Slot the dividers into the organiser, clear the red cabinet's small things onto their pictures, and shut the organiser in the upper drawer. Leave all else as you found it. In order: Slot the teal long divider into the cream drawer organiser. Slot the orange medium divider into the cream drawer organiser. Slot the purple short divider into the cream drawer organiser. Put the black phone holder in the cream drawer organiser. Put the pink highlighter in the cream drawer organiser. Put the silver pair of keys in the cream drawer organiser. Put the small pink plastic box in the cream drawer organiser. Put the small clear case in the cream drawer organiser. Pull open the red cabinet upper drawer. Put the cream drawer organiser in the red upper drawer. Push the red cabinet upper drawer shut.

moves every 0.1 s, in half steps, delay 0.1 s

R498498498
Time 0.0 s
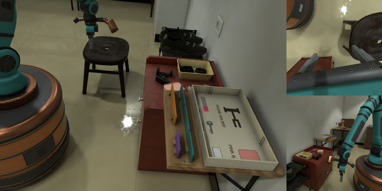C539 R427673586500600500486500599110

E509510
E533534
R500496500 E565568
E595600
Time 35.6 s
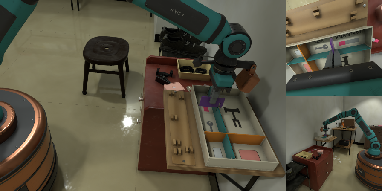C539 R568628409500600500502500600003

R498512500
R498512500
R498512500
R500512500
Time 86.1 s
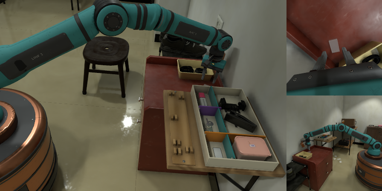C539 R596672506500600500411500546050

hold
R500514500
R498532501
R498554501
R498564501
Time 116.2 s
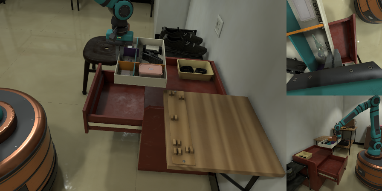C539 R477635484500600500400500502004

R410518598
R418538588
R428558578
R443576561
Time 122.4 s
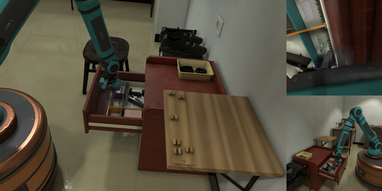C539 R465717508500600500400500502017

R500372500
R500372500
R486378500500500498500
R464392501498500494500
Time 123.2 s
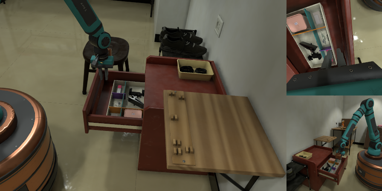C539 R455683509508600499400508502017

R382504505500500478497
R388516505501500478500
R410538502502500482495
R442560501
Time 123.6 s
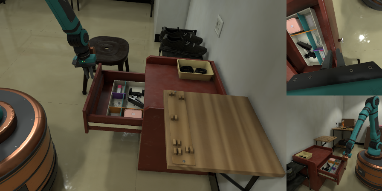C539 R436684509521598499402521502008

R476576501500500496492
R500580500
R516566498
R526544497
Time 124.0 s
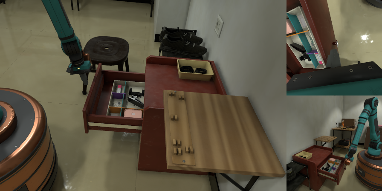C539 R432696510524597499403524502000

R526520497
hold
hold
hold
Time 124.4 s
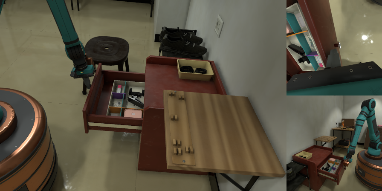C539 R436700509524597499403524502000

hold
R510498500
R522498500
R538498499
R554498497
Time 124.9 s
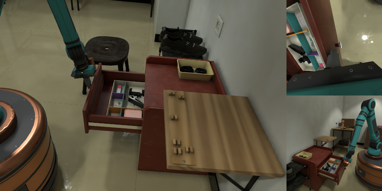C539 R437700509524597499403524502000

R574498496
R590498496
R600498498
R606498498
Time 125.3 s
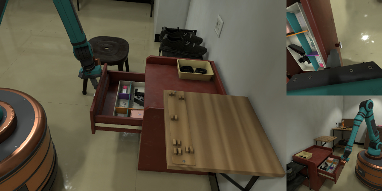C539 R447700509524597499403524502000

R606498498
R608498498
R608498498
R608498498
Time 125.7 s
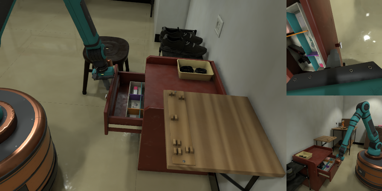C539 R465700509523597499403523502000

R608498498
R608498498
R606496498
R604496498
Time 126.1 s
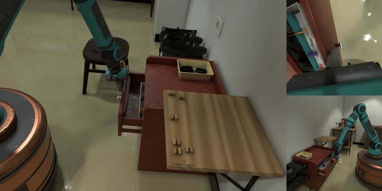C539 R482701508523597499403523502000

R592496498
R580496498
R566496499
R558496499
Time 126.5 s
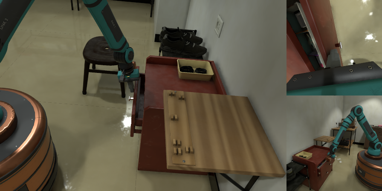C539 R498701508523597499403523502000

R546496499
R536496499
R528496499
R524496499
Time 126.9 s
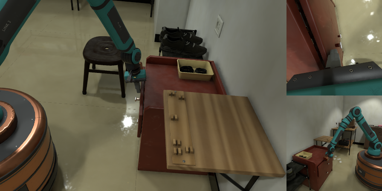C539 R506701508523597499403523502000

R516498500
hold
hold
hold
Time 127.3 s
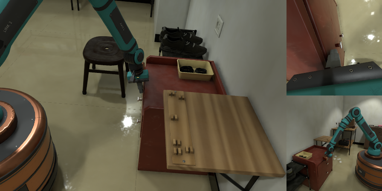C539 R509701508524597499403524502000

hold
R502496500
R504496500
hold
R504496500
R504496500
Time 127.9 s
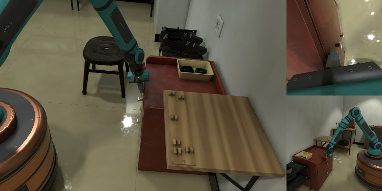C539 R509701508524597499403524502000

R506496500
R506496500
R506496500
hold
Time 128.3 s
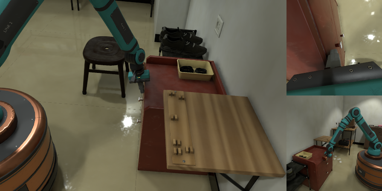C539 R510701508524597499403524502000

R506496500
hold
R500496500
hold
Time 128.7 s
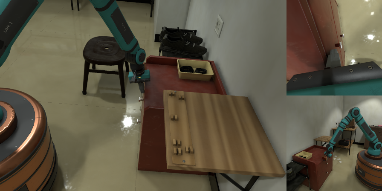C539 R511701508523597499403523502000

hold
hold
hold
hold
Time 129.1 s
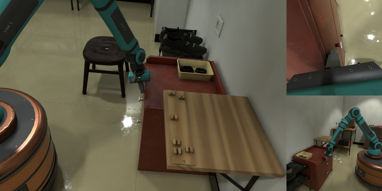C539 R510701508523597499403523502000

R486490500
R468482501
R442468499
R426458500500500500518
R414444500500500506500
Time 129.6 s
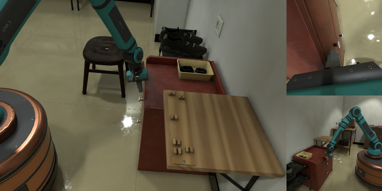C539 R507699508524597499403524502000

R412430500502500512538
R414414502502500520500
R418406500503500526532
R428408502503500528500
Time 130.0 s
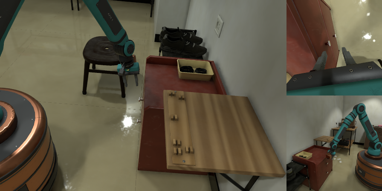C539 R493689508519598499402519502051

R440418501501500528509
R454436501500500522500
R466454501500500516500
R480472500
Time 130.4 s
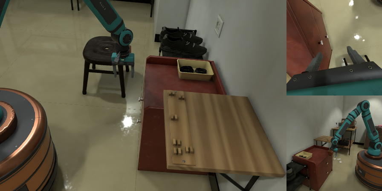C539 R483675508505600500400505502080

hold
hold
R498496498
hold
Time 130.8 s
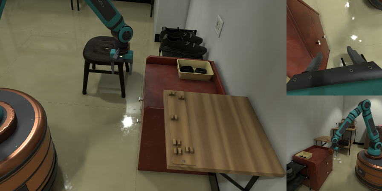C539 R480672508502600500400502502080

hold
hold
hold
hold
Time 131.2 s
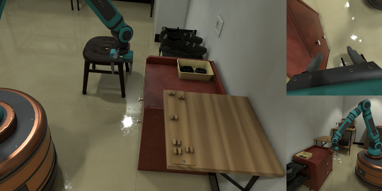C539 R480672508501600500400501502080

hold
hold
hold
hold
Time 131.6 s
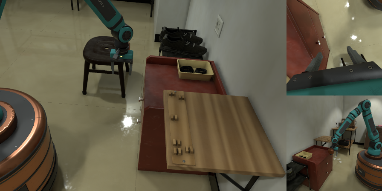C539 R480672508501600500400501502080

done
